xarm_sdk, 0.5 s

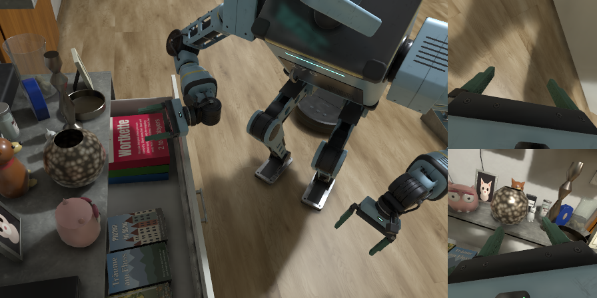R 499 -381 467, 81 -59 -4, -51 -72 47, 80. L 369 298 316, 35 -24 -91, 0 -97 25, 110. Camera 1078 227 1214, -61 -34 -71, -56 83 8
right.set_servo_cartesian([498.9, -380.6, 466.9, 94.6, -62.1, 49.8])
right.set_gripper_position(618)
left.set_servo_cartesian([368.9, 298.1, 315.9, 164.4, -19.6, 5.1])
left.set_gripper_position(850)

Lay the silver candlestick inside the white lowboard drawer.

right.set_servo_cartesian([506.9, -502.8, 491.6, 96.2, -81.2, 41.5])
left.set_servo_cartesian([369.0, 298.0, 315.8, 164.5, -19.6, 5.1])
